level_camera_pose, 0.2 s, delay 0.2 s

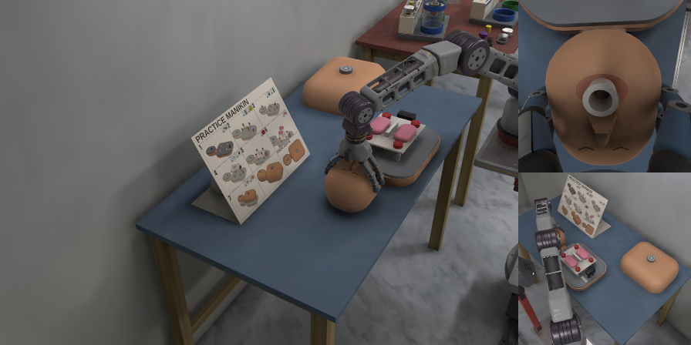R 236 1018 1321, 4 100 9, 82 2 -57, 126, tips 18 -80 143, 18 78 144, -18 78 143, -18 -81 142. Base. Camera 1108, -3 60 80, 100 5 0
R559755580504600509582502443126t500500500i500500500m500500500r500500500 B500500500

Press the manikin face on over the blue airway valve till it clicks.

R559754580504599510582503443126t500523507i500462508m500462508r500540509
